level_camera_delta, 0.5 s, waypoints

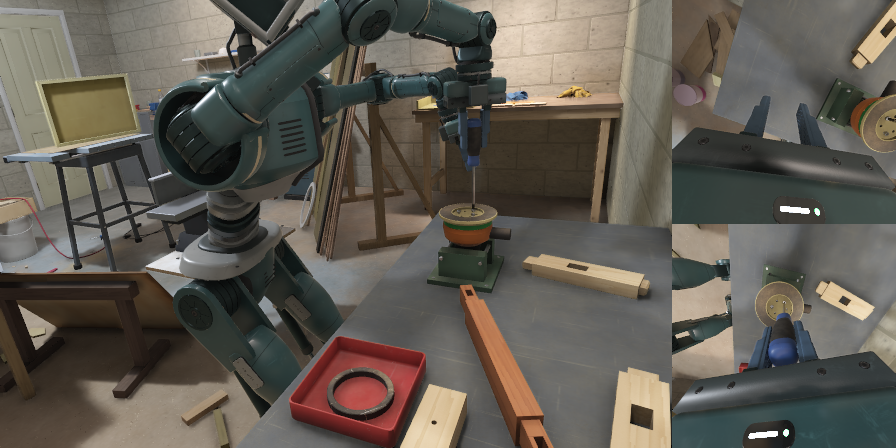R 264 179 896, 0 100 0, 100 0 -6, 28. L 315 272 1092, 30 95 -8, -30 2 -95, 38. Base. Camera 1227, -3 34 94, 100 10 0

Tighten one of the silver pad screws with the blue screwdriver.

R500494500500487500473 L500500500 B500500500
